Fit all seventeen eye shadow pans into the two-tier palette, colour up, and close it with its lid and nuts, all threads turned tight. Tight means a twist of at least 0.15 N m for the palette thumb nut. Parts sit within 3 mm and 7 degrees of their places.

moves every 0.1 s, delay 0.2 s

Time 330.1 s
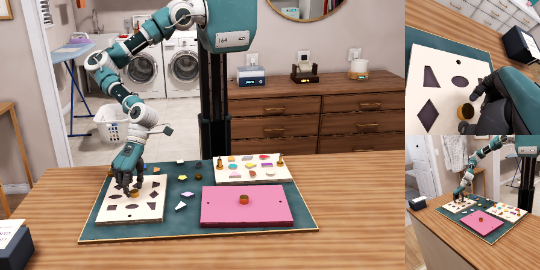C523 R446643486500600500453500412020t515523625i515572625m507543574r490540566l479539560e412569574

R501502501t500504500i500496500
Rt500505500i500496500e497493498
Rt500505500i500496500
Rt500501500i500499500
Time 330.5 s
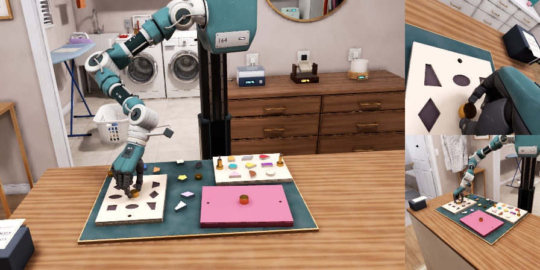C523 R446644486500600500453500412013t515528625i516567625m507543574r490540566l479539560e413570574

Rt501508498i501492498m500500499r500500499l500500499
Rt501516495i502484495m500500497r500500497l501500497
Rt502521493i503479493
R501500500t502520493i503480493m500500497r500500497
R501496500t502521493i503479493m500500497r500500497l501500497
R502484500500499500500m500500497
R504471501500498500500m500500497r500500497
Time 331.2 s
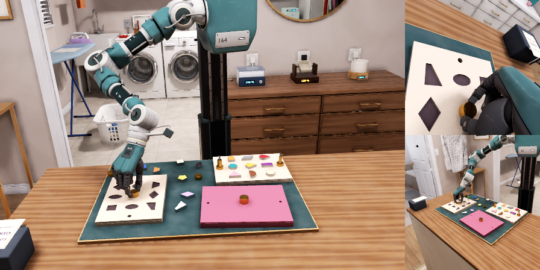C523 R446644486500600500453500412009t515531624i516565625m507543571r490540563l479539557e413569573

R515461505500493501500m500500497r500500497l500500498
R528460510500487500500
R540468515500481500500m500500497r500501497l500501498
R547479517500478500500
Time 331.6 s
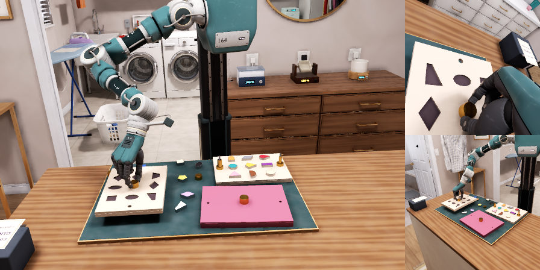C523 R448634487499600500457500410009t515531624i515565625m507544567r490540560l479539554e410563573

R552489519500476500500
R553495519500475500500m500501498r499501499l500501499
R553499520500474500500
R553500520500474500500
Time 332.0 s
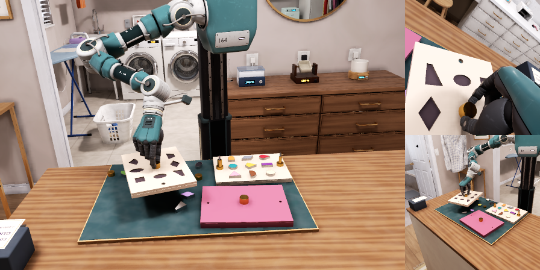C523 R466624494499600500485500401009t515531624i515565625m507544565r491541557l479540552e408558572

R553500520500475500500r500501499l500501499
R553500520500475499500
R554500520501475499500
R554501520501475500500
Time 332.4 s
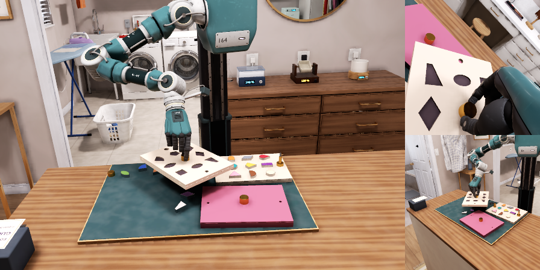C523 R488623504499600499522500402009t515531624i515565625m507545563r490542557l478541551e412566570

R553500520500475500500
R553500520500474499500
R553500520500474499500
R553501520500475500500
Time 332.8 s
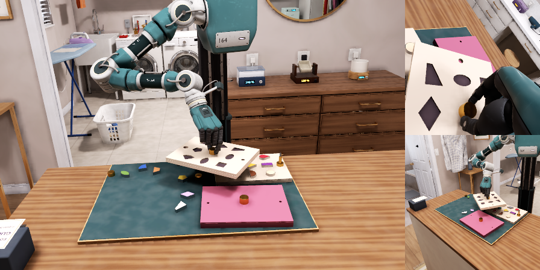C523 R509623512499600500556501417009t515531624i515565625m507545563r490542556l478542551e420576565

R550503519500477500500
R544506517500480499500
R527512511500487499500
R512516505500494500500
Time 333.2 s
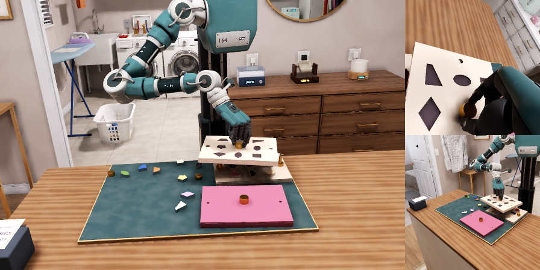C523 R531624521499600499582501442009t515531624i515565625m507545563r490542556l478542551e432585558

R502513502
hold
hold
hold
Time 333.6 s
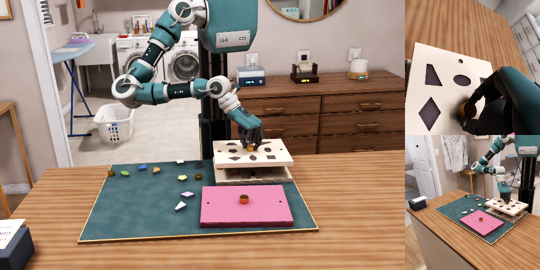C523 R538629524499600500588501453009t515531624i515565625m507545563r490542556l478542551e437588556

R501502501500499499500
R501504501500498499500
R500505501
R501505501
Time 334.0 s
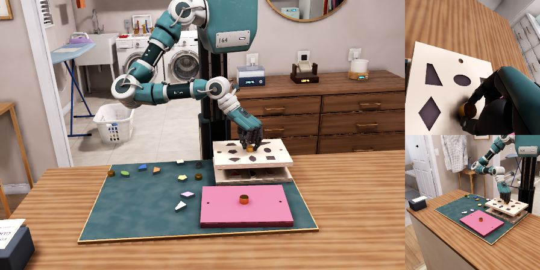C523 R538629524500600500588500453009t515531624i515565625m507545563r490542556l478542551e437588557

R501506501
R501507501
hold
hold
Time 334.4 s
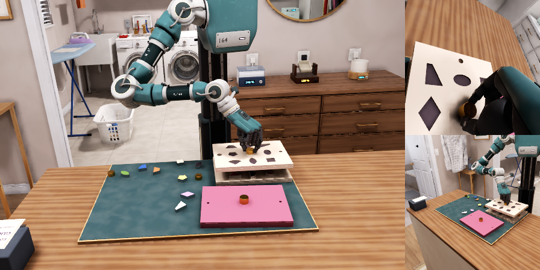C523 R538631524500600500589500454009t515531624i515565625m507545563r490542556l478542551e437588557

R501501501
hold
hold
R501501500
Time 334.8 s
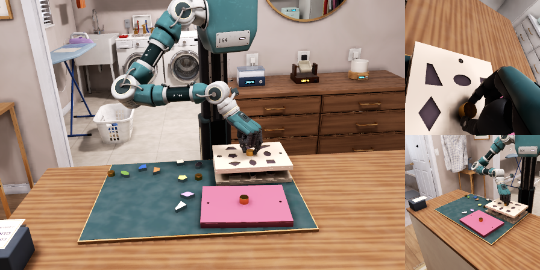C523 R538633524500600500589500454009t515531624i515565625m507545563r490542556l478542551e437588558

R501502500501500500500
R501503500
R501504501
Rt501521493r500501500
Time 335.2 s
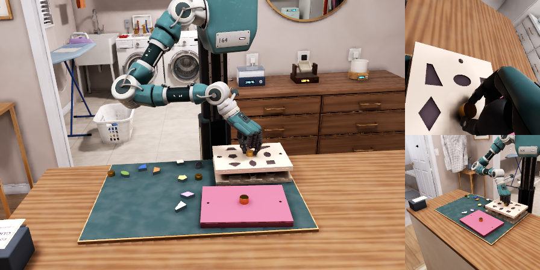C523 R538633524500600500589500454009t515531624i515565625m507545563r490542556l478542551e437589558

hold
hold
R501504500500500499500
R501508500
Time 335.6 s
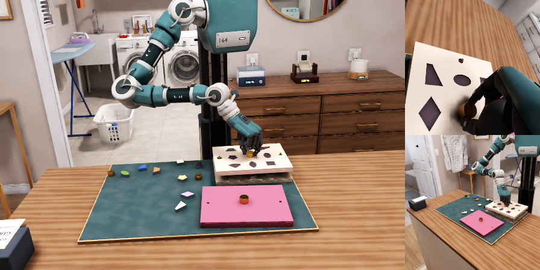C523 R538634524500600501589500454009t515531624i515565625m507545563r490543556l478542551e437589558

R500510501
R501509501
R501509501
R501509501
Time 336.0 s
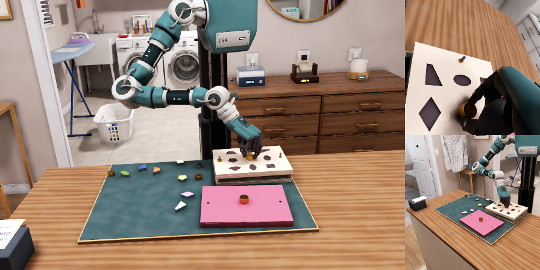C523 R538637524501600501589500454009t515531624i515565625m507545563r490543556l478542551e437589559

hold
R501502501
hold
hold
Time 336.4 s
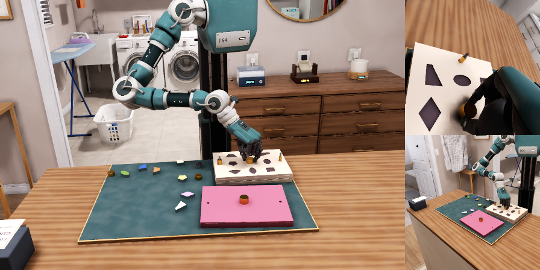C523 R538640524501600501589500454009t515531624i515565625m507545563r490543556l478542551e437590560

Rt500511497i502489497
Rt500499500i500499500
Ri500501500
Rt500499500i500501500
Rt500498500i500502500
Rt500498500i500502500
Rt500490500i500508500m500499504r500498503l500499503
Rt500487500i500511500m500500506r500497504
Ri500509500m499500506r500498506l501498506
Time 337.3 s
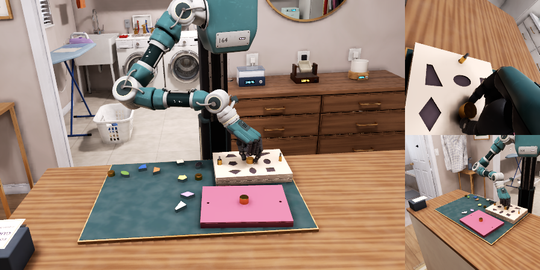C523 R538640524501600501589500454014t515527625i515568626m507545563r490543556l478542551e437590560

Ri500504500m499500506
Rm500499505l500500503
Rr500500502l500500502
Rm500500502r500500502l500500502
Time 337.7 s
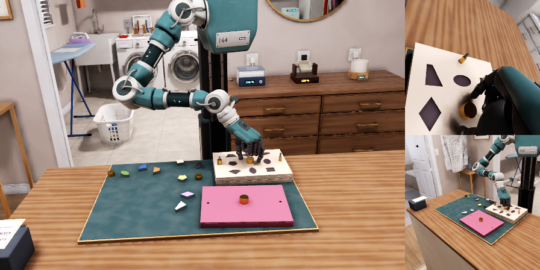C523 R538640524501600501589500454031t514515625i515579626m506544570r490540562l479540556e437590560

R501501500r500500502
Rr500500502
Rl500500501
R499495499500501500500
R494484496500502500500
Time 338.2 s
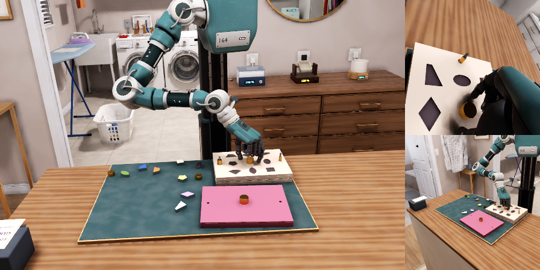C523 R538640524501600501589500454032t514514625i515579626m506544574r490540565l479540559e437590559

R482482488500505500500
R465490477500510501500
R453498469500514501500e471474503
R448501465500516501500
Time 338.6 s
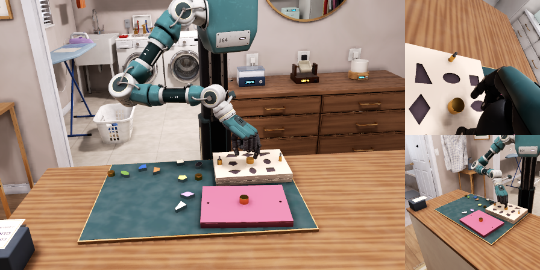C523 R533634521501600501586500450032t514514625i515579626m506544574r490540566l478540559e434587559

R448501465500516501500
R449501466500516501500
R450501466499516501500
R449501466499516500500
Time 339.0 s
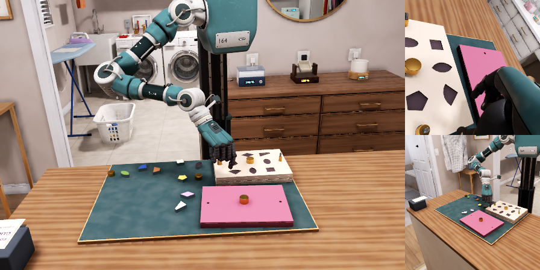C523 R511634506500600501573501431032t514514625i515579626m506544574r490540566l478540559e423577561

R453505469500514500500
R460513473500512501500
R473520481499509501500
R487523492
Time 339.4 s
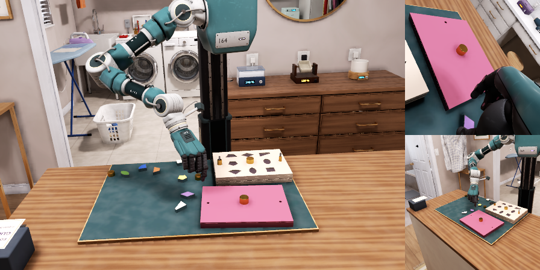C523 R491635491500600501556501417032t514514625i515579626m506544574r490540566l478540560e417569563

R497518499
R500509501500500501500
hold
hold
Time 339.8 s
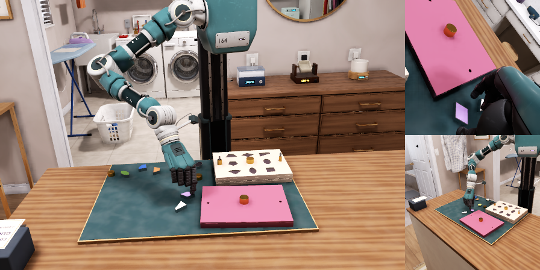C523 R485643487500600500551500414032t514514625i515579626m506544574r490540566l478540560e417571564

hold
R501505500t500505500i500494500
R501510500
R501512500t500505500i500494500
R501511500500501500500t500505500i500494500
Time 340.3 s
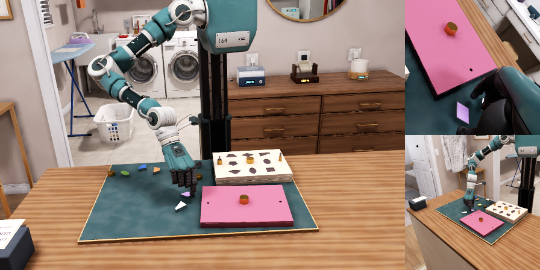C523 R485644487499600500551501414029t515516625i515576626m506544574r490540566l478540560e418572564

R501509500t500505500i500494500
R501506501t500505500i500494500
Rt500505500i500494500
Rt500505500i500494500
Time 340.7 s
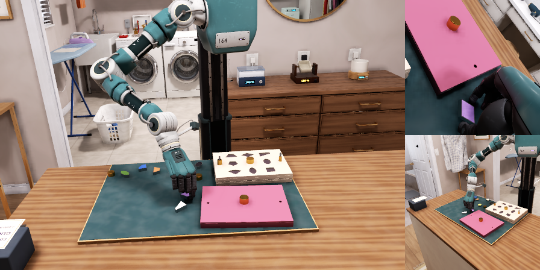C523 R485648487499600500551501414019t515522625i515569626m506544574r490540566l478540560e419574564

Rt500505500i500494500
Rt500506500i500493500
Rt501504499i501495499
Rt501509498i502491497m500500497r500500498l501500498
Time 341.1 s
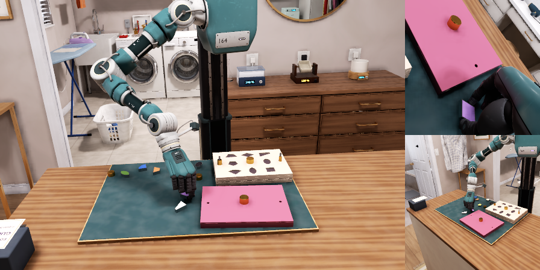C523 R486648487499600500551501414012t515526625i515564626m506544574r490540566l478540560e419575564

Rt501509497i502491496r500500497
Rt501512497i502489497m500500497l501500497
Ri501489497m500500497r500500497
Rm500500497r500500497l500500498
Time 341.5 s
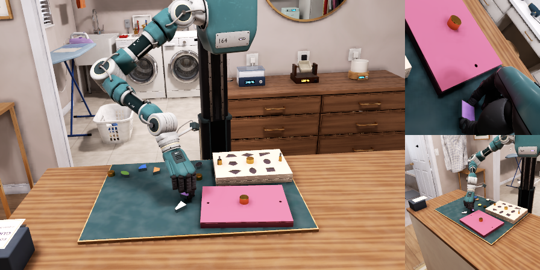C523 R485648487499600500551501414011t515527625i516562625m506544571r490540564l479540558e419575564

Rm500500497l500500498
Rm500500497r500500497l500500498
R501499500
R501496500m500500497r500501497l500501498
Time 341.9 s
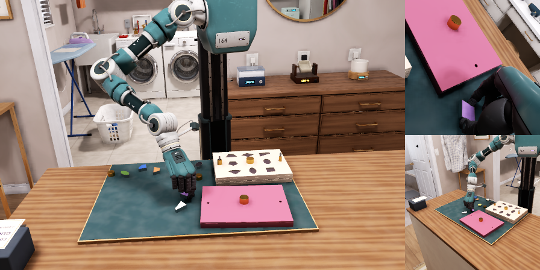C523 R485648487499600500551501414011t515527625i515562626m506544568r490540561l479540555e419575564

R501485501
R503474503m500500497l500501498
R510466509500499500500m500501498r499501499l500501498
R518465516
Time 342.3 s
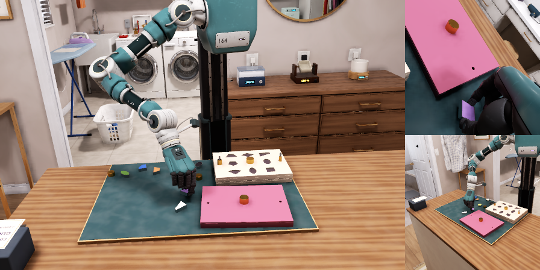C523 R486644487499600500551500414011t515527625i515562626m506544565r490541558l479541553e419573564

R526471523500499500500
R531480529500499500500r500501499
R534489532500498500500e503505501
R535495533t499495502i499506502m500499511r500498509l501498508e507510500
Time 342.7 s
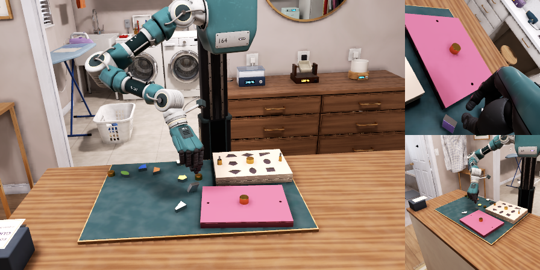C523 R493631495500600500552500414000t516537622i517553623m506545563r490542557l478541551e416569564

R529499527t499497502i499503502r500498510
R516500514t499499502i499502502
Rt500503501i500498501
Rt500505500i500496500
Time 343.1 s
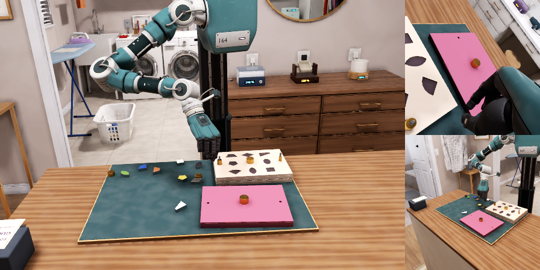C523 R506628507500600500553500415000t515534624i516556625m507544573r490540565l479539558e419574565

R501501500t500506500i501495500
R500501501501499499500t500497500i500505500
R498502501503497497500t500489500i499512500
R494504500506494494500t500484500i498518500
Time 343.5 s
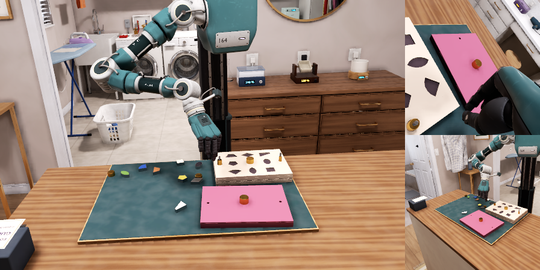C523 R506628507500600500553500415000t515539625i516553626m506544574r490540566l479539559e419575565

R490507499511490490500t500482500i499519500
R486509499514487487500t500487500
R485510497514487486500e492481496
R485511497514487486500i500503500e499500502
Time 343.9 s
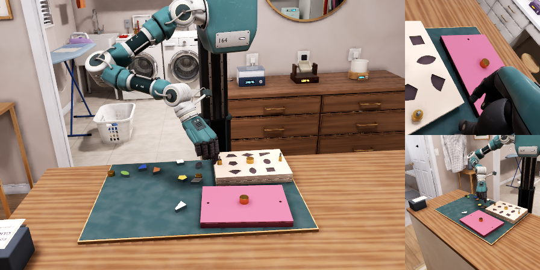C523 R503630508509599513562505422021t515522625i515572626m506544574r490540566l479539559e416569565

R485514497515486484500e508519504
R485517499517484483500e516528499
R487518499515485484500
R490518498512487486500
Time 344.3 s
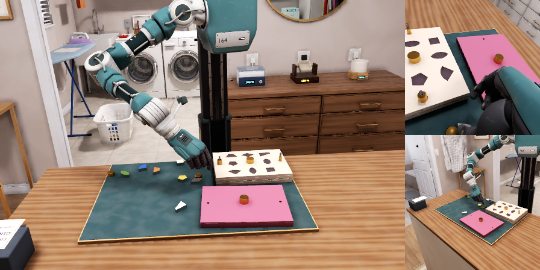C523 R496635507524590537577506437028t515517625i515577626m506544574r490540566l479539559e416568564

R493517499509491490500
R496514500506494494500
R498510501
R499507501
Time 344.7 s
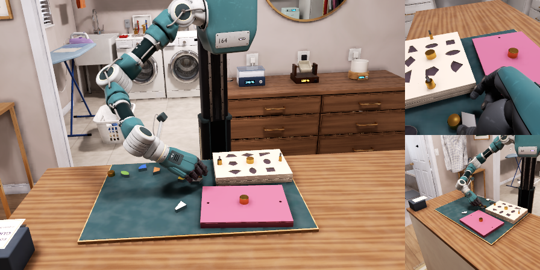C523 R492641507530577556587502451029t515517625i515577626m506544574r490540566l479539559e425579561

hold
R500502501500500500500
R501501501
hold
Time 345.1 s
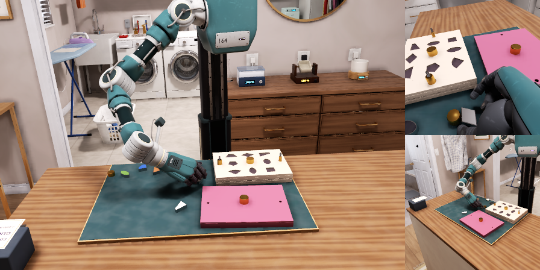C523 R491644507530576558588501452029t515517625i515577626m506544574r490540566l479539559e428581560

Rt500502500i500498500
R501503501t500506500i500494500
R502508501500499500500t500506500
R503511501t500505500i500494500
R502512500t500505500i500494500
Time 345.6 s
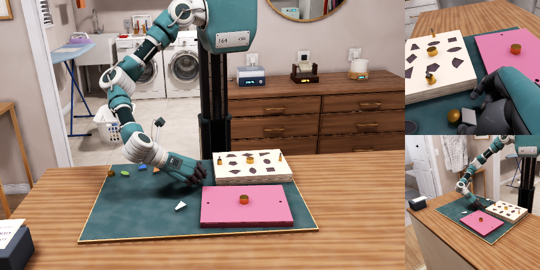C523 R491644507530576558588501452026t515519625i515575626m506544574r490540566l479539559e428582560

R501510500t500504500i500494500
R500507501t500505500i500494500
R500504501t500505500i500493500
Rt500505500i500493500
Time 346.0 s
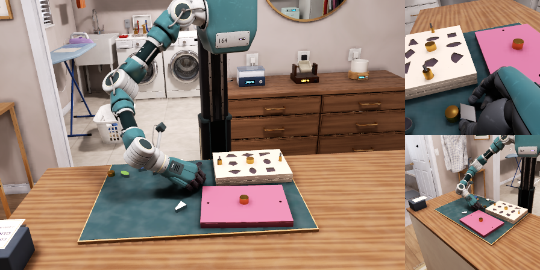C523 R492648507530576558588501453015t515525625i515567626m506544574r490540566l479539559e430584559

Rt499503499i500495499
Rt500507498i501492497m500500498r500500498l500500499
Rt500510497i501490496m500500497r500500497l500500497
Rt500508498i501493498
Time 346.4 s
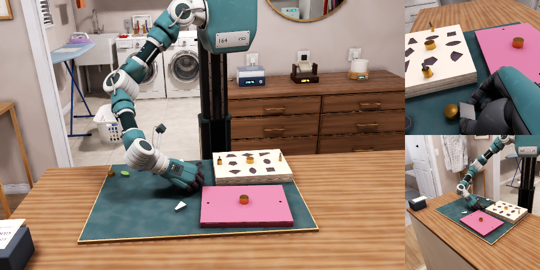C523 R492649507530576558588501453012t515527625i515564627m506544574r490540566l479539559e431584559

Rt500504499i501496499m500500497r500500497
R501501501m500500497r500500497l500501498
Rm500500497r500501498
Rt499505499r500501498
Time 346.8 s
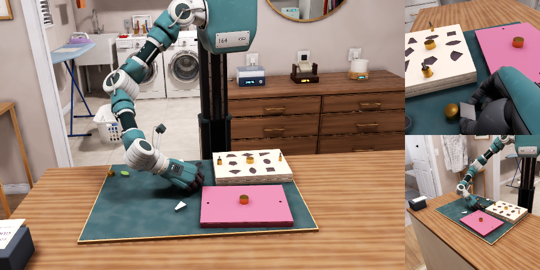C523 R492649507530576558588501453011t516528625i515564626m507544571r490540563l479539556e431584559

hold
hold
R501500501
R501499501
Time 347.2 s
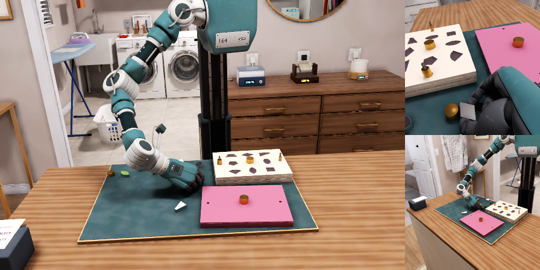C523 R492649507530576558588501453012t515528624i516564626m507544568r490541560l478540555e431584559

R501496501
R501493500
R501491500
R500490500
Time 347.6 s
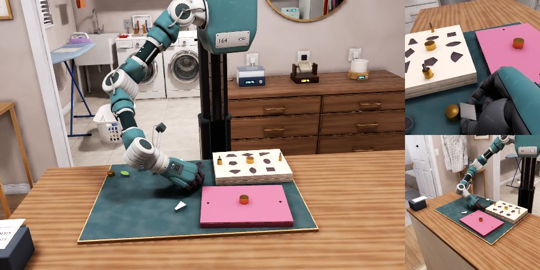C523 R492648507530576558588501453012t514527624i516564626m507544568r490541560l478540555e430584559

R500493501
Rt501505499
hold
hold
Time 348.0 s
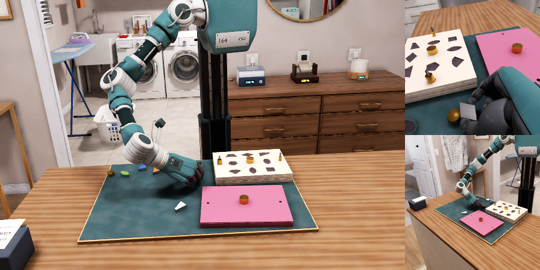C523 R492644507530576558588501453012t514527624i516564626m507544568r490541560l478540555e428582559

R500497500498500501500
R498494499496501502500
R496493499493502504500
R493494499490503506500
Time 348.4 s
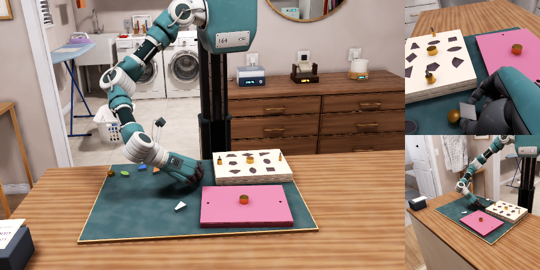C523 R492644507529577557588501453012t515527624i516564626m507544568r490541560l478540555e428582560

R491495499486504510500
R489496498482505512500
R487497498478506515500
R485498498476507516500
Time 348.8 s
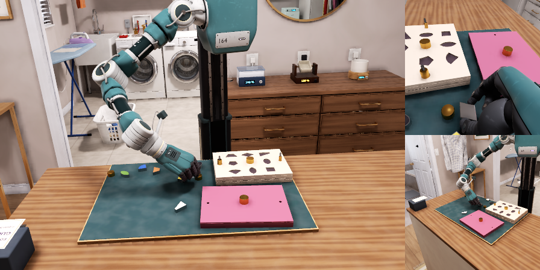C523 R488641505523588542586502449012t515527624i516564626m507544568r490541560l478540555e421577564

R487499497477506516500
R489500497479506516500
R490500497481505516500
R490501497481505516500e496501518
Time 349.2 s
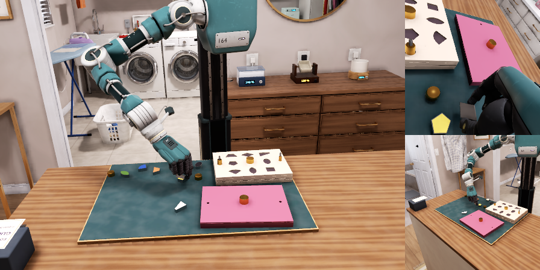C523 R481641503505599509581501441012t515527624i516564626m507544568r490541560l478540555e412565570

R489501496481506516500t502505499e503521529
R486503496480507518500e509533535
R484504494478507521500t501506498i500494498
R485505493479507522500t501507498i501493498m500500499r500501499l501500499
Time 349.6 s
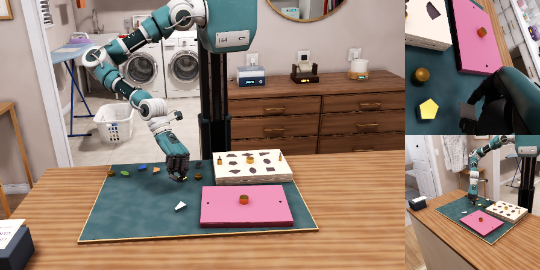C523 R477641500484597481576500435012t516527625i516564626m507544568r490541560l478540555e410566577

R486506494481507521500t501508498m500500498r500501498
R487508494484507519500t500509498i501492498m500500497l500501498
R489510496486506516500i501491498m500500497r500501498
R493509496490504512500m500500497r500501498l500501498
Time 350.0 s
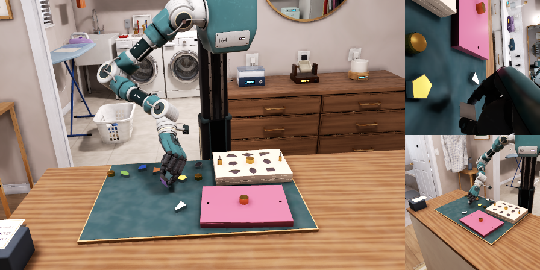C523 R470641496457580457570499428011t516528624i516563625m507544567r490542559l479541554e418582591

R496509498494502508500m500501498r500501498
R498508498497501505500t501506499i501494498
R499507499t500504500i500496499m500500501r500500501l500499500
R501505499t500505499m500499503r500499502l500499502
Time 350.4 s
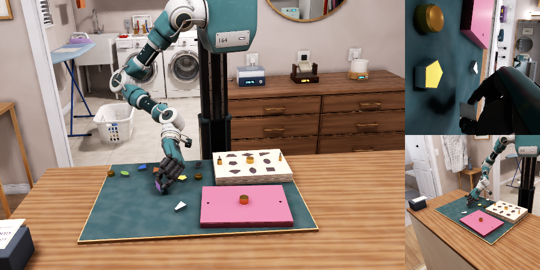C523 R467644495445566450566499425011t516528624i515563626m507545563r490543557l478542552e426592598

R501504500r500499503
R501503500m500499503
hold
hold
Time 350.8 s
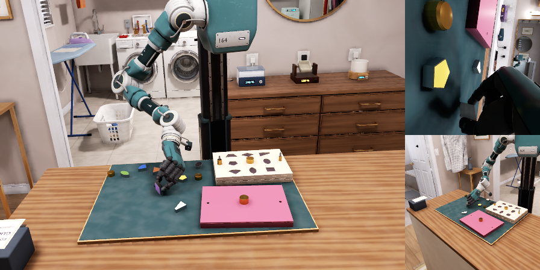C523 R467645494444565450566499425011t516528624i515564626m507544566r490542559l478541553e428593599

hold
hold
Rt500504499r500500501l501499501
R502502499
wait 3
Rt500503499i501497499
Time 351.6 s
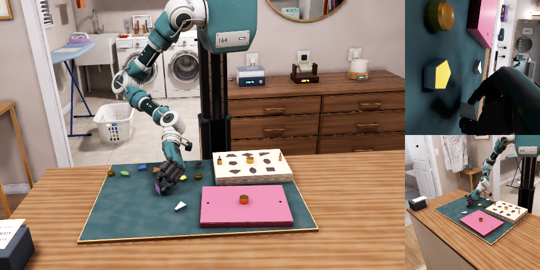C523 R467646494444566450566499425011t516528624i515564626m507543567r490542560l479540555e428593599

R500502500t500501500i500499500
Rt500499500i500501500
R500502500t500498500i499502500
Rt500498500i500502500
R500502501t500497500i500503500
